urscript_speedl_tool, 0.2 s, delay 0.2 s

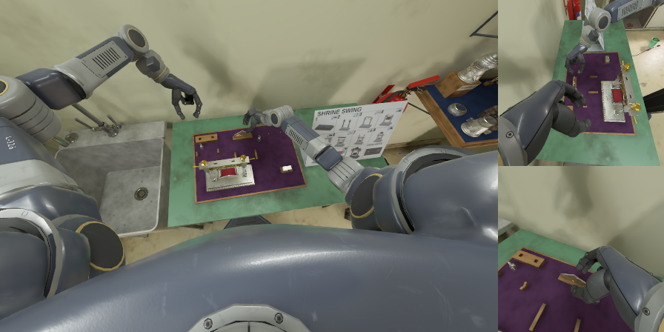R -10 674 487, -47 87 -13, -18 5 98, 33, tips 16 23 124, 23 70 125, 6 70 125, -10 40 66, -22 39 60. L -220 492 409, -2 86 -52, -83 -30 -47, 32, tips 15 -23 124, 23 -70 126, 7 -70 125, -10 -40 66, -22 -39 60. Base. Head -9 67. Camera 824, 0 92 38, 100 0 0

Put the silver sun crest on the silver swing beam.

speedl(in_tool([-0.029, 0.032, 0.038, -0.06, -0.01, -0.01]), a=5) # right
rq_move(169) # right
set_thumb([0.000, 0.000, 0.000]) # right
set_index([0.000, 0.000, 0.000]) # right
set_middle([0.000, 0.000, 0.000]) # right
set_ring([0.000, 0.000, 0.000]) # right
set_little([0.000, 0.000, 0.000]) # right
speedl(in_tool([0.000, 0.000, 0.000, 0.00, 0.00, 0.00]), a=5) # left
rq_move(170) # left
set_thumb([0.000, 0.000, 0.000]) # left
set_index([0.000, 0.000, 0.000]) # left
set_middle([0.000, 0.000, 0.000]) # left
set_ring([0.000, 0.000, 0.000]) # left
set_little([0.000, 0.000, 0.000]) # left
set_base([0.000, 0.000, 0.00])
set_head([0.00, 0.00])
